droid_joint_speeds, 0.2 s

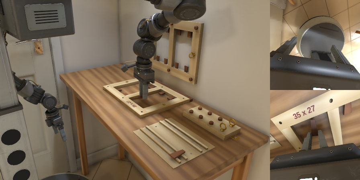R joints 80 28 -120 111 -60 -20 4, 408 -210 841, 0 0 -100, 25 97 0, 21. L joints -30 -4 -3 78 -4 -41 3, 139 172 540, 11 -15 -98, 0 -99 15, 110. Torso joints 832. Base. Camera -198 -891 1270, 58 71 -41, 77 -63 0

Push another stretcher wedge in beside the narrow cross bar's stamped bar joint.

[0.01, -0.25, 0.00, -0.14, -0.03, 0.09, -0.50, 0.82, -0.01, 0.00, 0.00, 0.02, 0.00, -0.01, 0.00, 0.00, -0.003, 0.000, 0.000, 0.00]
